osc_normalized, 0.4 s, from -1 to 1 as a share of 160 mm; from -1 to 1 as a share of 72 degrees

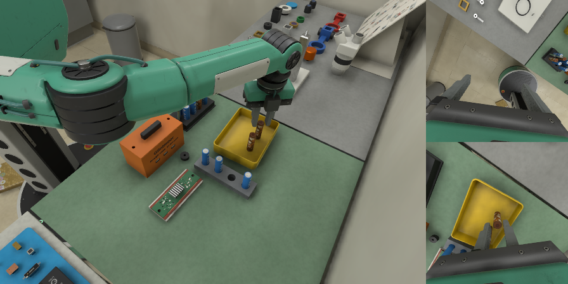R 733 9 76, 0 0 -100, 94 33 0, 27. L 479 403 304, 0 0 -100, 0 -100 0, 110. Camera 686 -494 582, -10 62 -78, 98 19 3

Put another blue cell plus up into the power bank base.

[-0.185, -0.294, 0.256, 0.000, 0.000, 0.000, 0.51, 0.000, 0.000, 0.000, 0.000, 0.000, 0.000, -1.00]
